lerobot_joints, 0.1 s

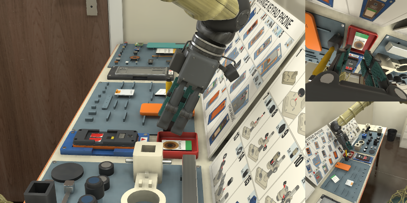R joints 103 32 57 92 -60 -79 48, 715 -138 67, -39 0 -92, 0 -100 0, 39. Torso joints 677. Base. Camera 726 -852 404, -7 92 -39, 100 7 0
{"j1.pos": 102.8, "j2.pos": 31.8, "j3.pos": 57.1, "j4.pos": 91.7, "j5.pos": -59.9, "j6.pos": -78.7, "j7.pos": 48.1, "grip.pos": 35, "t1.pos": 677.3, "forward.pos": 0.0, "left.pos": 0.0, "turn_left.pos": 0.0}

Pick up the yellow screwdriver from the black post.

{"j1.pos": 107.5, "j2.pos": 33.9, "j3.pos": 56.6, "j4.pos": 97.2, "j5.pos": -64.0, "j6.pos": -74.5, "j7.pos": 51.8, "grip.pos": 33, "t1.pos": 676.5, "forward.pos": -0.1, "left.pos": 0.0, "turn_left.pos": 0.0}
